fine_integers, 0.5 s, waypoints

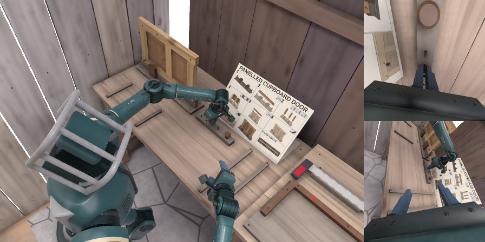R 462 10 224, 16 87 -46, 53 32 79, 67. L 572 390 48, -6 17 -98, -95 -31 0, 7. Base. Camera 206 -525 1170, 15 64 -75, 98 -21 1
46178,1040,22433,-8382,-24226,-15394,6693,57192,39041,4770,-24541,17737,2229,705,0,0,0

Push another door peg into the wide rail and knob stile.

46179,1036,22422,-8383,-24225,-15393,6693,56628,39505,8500,-24502,17588,1937,0,4,6,-1
